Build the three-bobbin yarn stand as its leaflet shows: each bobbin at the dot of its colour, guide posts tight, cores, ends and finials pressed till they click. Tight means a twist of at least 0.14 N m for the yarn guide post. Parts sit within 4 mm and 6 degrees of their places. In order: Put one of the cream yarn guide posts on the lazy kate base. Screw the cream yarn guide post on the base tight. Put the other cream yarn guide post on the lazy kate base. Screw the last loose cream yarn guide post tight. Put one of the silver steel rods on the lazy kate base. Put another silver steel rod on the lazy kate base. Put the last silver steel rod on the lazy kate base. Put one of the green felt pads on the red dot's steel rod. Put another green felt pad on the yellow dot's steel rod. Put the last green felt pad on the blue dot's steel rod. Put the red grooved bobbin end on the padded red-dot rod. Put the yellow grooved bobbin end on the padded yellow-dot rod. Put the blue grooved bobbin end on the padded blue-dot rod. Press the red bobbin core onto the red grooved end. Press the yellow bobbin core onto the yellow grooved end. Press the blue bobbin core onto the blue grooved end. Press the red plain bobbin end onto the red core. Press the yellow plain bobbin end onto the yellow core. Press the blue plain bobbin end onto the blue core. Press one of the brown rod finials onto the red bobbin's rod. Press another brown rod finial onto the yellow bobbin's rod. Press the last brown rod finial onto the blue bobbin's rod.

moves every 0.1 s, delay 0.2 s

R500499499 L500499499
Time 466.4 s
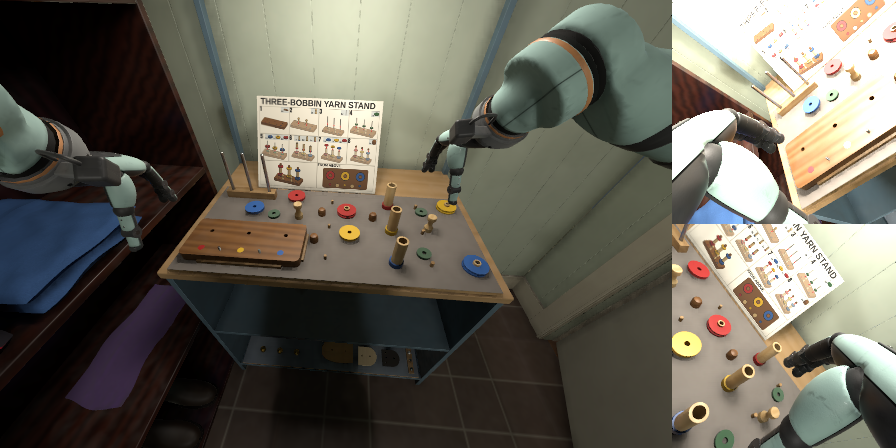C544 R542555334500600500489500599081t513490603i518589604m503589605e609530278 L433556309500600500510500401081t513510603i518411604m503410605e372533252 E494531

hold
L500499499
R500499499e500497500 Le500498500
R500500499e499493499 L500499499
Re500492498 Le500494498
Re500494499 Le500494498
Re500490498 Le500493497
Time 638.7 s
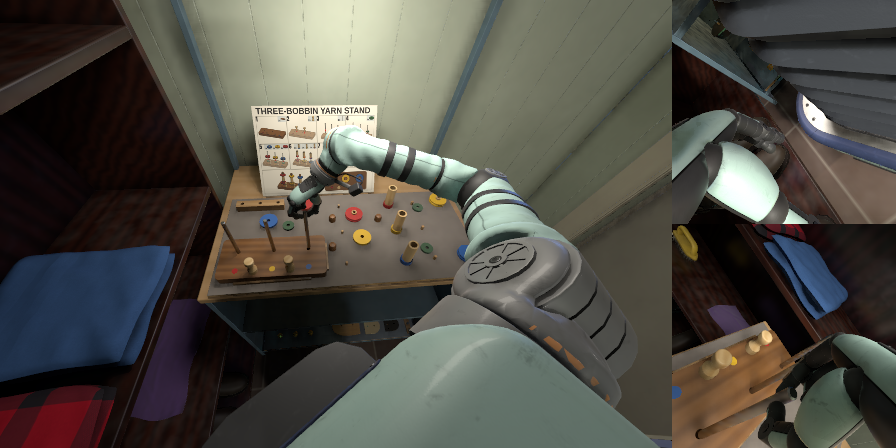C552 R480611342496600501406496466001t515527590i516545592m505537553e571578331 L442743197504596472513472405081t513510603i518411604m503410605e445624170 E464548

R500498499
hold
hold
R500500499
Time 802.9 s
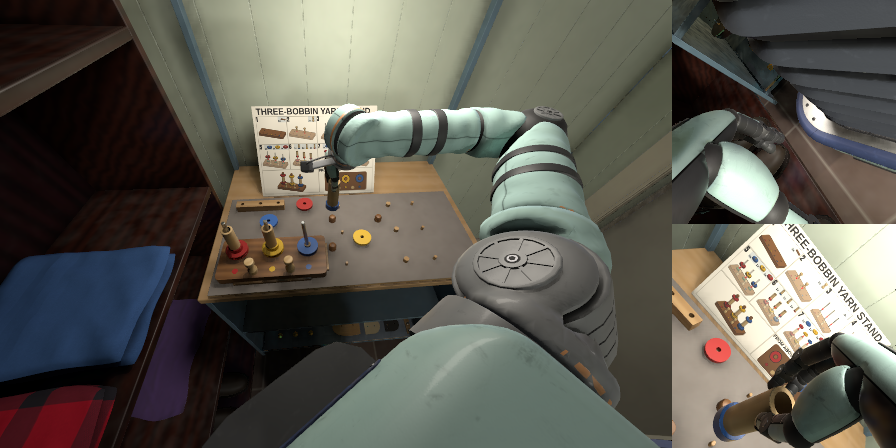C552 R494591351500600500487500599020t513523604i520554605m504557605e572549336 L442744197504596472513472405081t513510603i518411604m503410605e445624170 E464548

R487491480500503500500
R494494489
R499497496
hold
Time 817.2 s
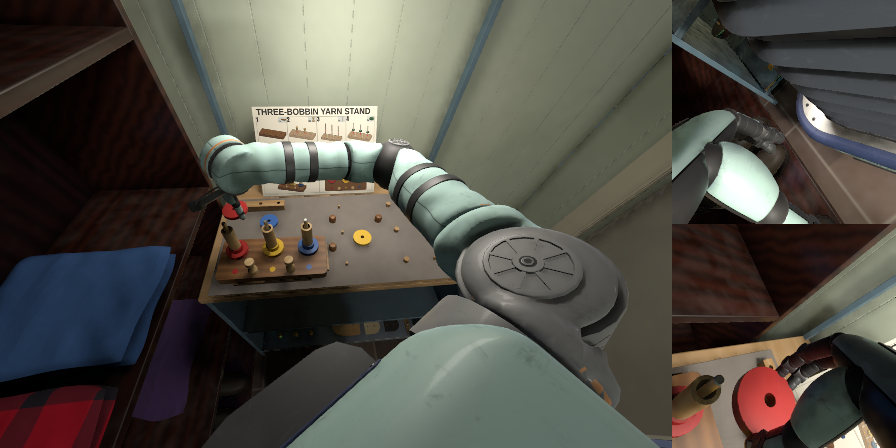C552 R440604344501600500443500582049t512507605i520569606m505568605e526568340 L442744197504596472513472405081t513510603i518411604m503410605e445624170 E464548

R486499490
R484499489
R486501489
R492502492
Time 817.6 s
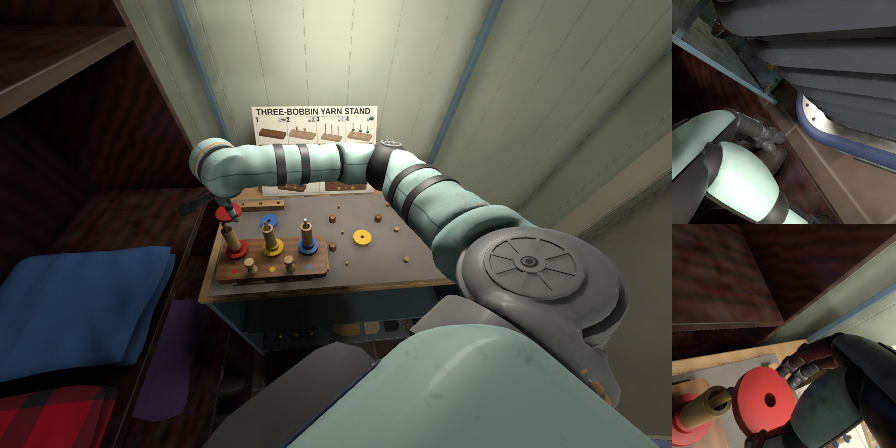C552 R435605341501600500443501582049t512507605i520569606m505568605e521568339 L442744197504596472513472405081t513510603i518411604m503410605e445624171 E464548

R496503495
R499503498
R501504499
R501506499
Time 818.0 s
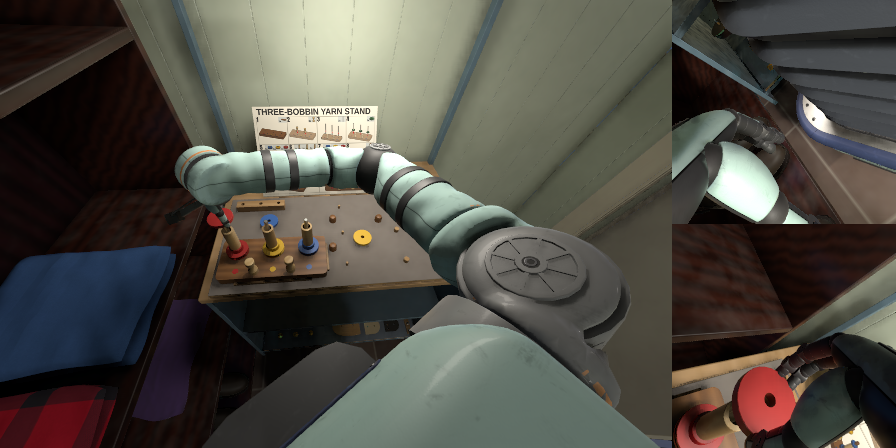C552 R432607339501600500443500582049t512507605i520569606m505568605e518569338 L442744197504596472513472405081t513510603i518411604m503410605e445624171 E464548

R501507499
R501504499
hold
hold
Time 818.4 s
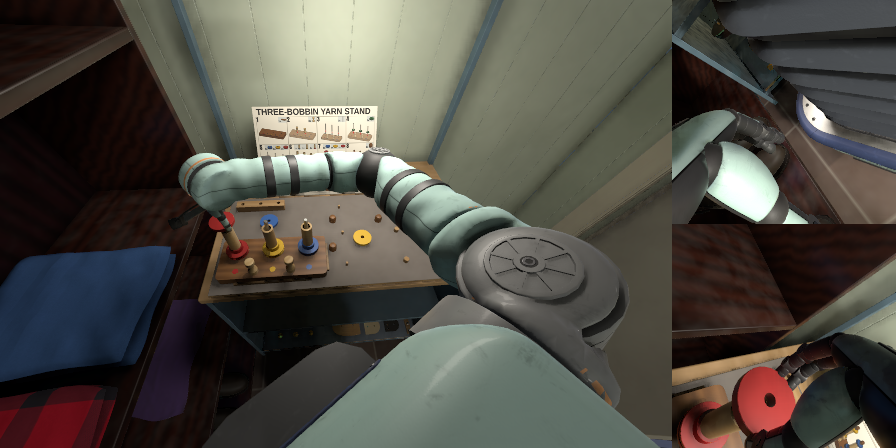C552 R432609339501600500443500582049t512507605i520569606m505568605e518571337 L442744197504596472513472405081t513510603i518411604m503410605e445624171 E464548

R501502500t503519498m500494498
R501506500
R501507499
R501507499
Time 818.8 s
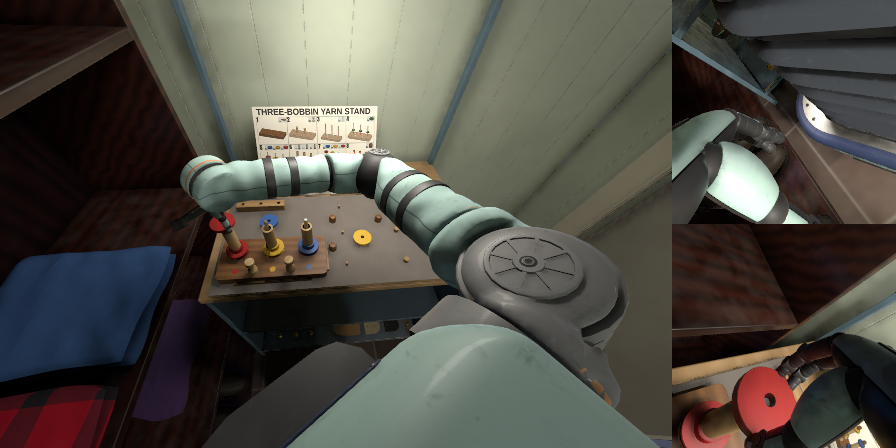C552 R432612339501600500443500582049t513507605i520569606m505567605e518572337 L442744197504596472513472405081t513510603i518411604m503410605e445624171 E464548

R501505499
R501503499
R501502499
R501501500
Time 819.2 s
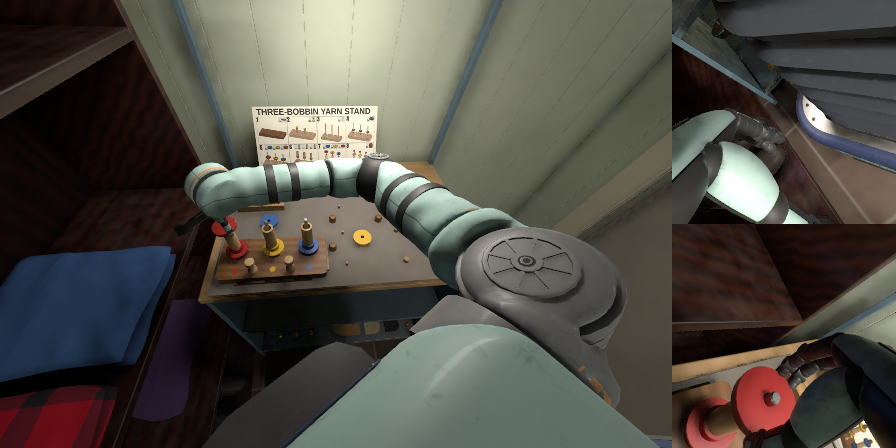C552 R432614339501600500443500582049t513507605i520569606m505567605e518574336 L442744197504596472513472405081t513510603i518411604m503410605e445624171 E464548

R501501500
R501501499
hold
hold
